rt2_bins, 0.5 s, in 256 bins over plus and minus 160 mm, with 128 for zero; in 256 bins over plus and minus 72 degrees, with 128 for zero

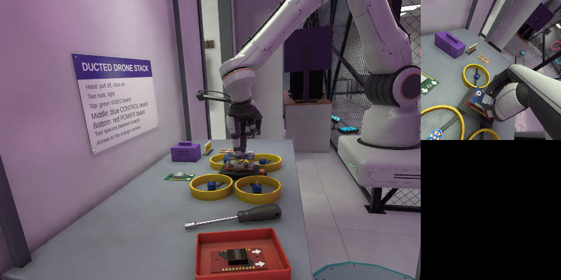R 533 72 962, 3 -1 -100, 3 -100 1, 26, tips 21 43 177, 33 91 178, 9 90 178, -14 61 80, -31 59 72. Base. Camera 383 887 1215, 28 -93 -25, -96 -27 -8

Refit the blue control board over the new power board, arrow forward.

0 129 127 121 128 128 128 233 128 128 128 128 128 128 128 128 128 128 128 128 128 128 128 128 128 128
